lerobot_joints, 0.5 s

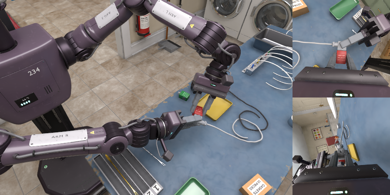R joints 96 -11 -110 60 3 1 -156, 581 363 104, 34 92 -22, -21 -15 -96, 20. L joints -35 136 14 70 -43 71 76, 562 400 111, 10 -51 -85, -76 -59 27, 30. Torso joints 575. Camera 757 0 642, -51 43 -75, 66 75 -2
{"right_j1.pos": 96.1, "right_j2.pos": -11.2, "right_j3.pos": -110.3, "right_j4.pos": 60.3, "right_j5.pos": 3.1, "right_j6.pos": 0.5, "right_j7.pos": -155.6, "right_grip.pos": 19, "left_j1.pos": -35.2, "left_j2.pos": 135.9, "left_j3.pos": 14.3, "left_j4.pos": 70.5, "left_j5.pos": -43.3, "left_j6.pos": 71.2, "left_j7.pos": 75.6, "left_grip.pos": 27, "t1.pos": 575.0}

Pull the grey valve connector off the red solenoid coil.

{"right_j1.pos": 96.3, "right_j2.pos": -8.4, "right_j3.pos": -110.9, "right_j4.pos": 61.0, "right_j5.pos": 3.9, "right_j6.pos": 2.6, "right_j7.pos": -156.0, "right_grip.pos": 0, "left_j1.pos": -35.1, "left_j2.pos": 135.8, "left_j3.pos": 14.3, "left_j4.pos": 70.4, "left_j5.pos": -43.3, "left_j6.pos": 71.3, "left_j7.pos": 75.5, "left_grip.pos": 0, "t1.pos": 575.0}
